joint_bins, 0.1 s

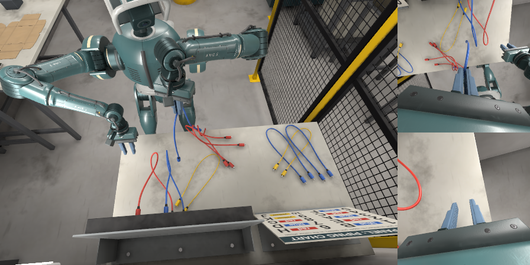R joints 119 32 -127 127 75 -60 97, 407 -122 83, 34 0 -94, -1 -100 0, 28. L joints 130 34 -94 95 123 -103 43, 403 130 361, 6 -2 -100, -37 -93 0, 5. Torso joints 382. Base. Camera 794 185 887, -49 1 -87, 7 100 -2

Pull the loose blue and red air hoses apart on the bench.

128 128 128 128 128 128 128 65 128 128 128 128 128 128 128 0 128 128 128 128
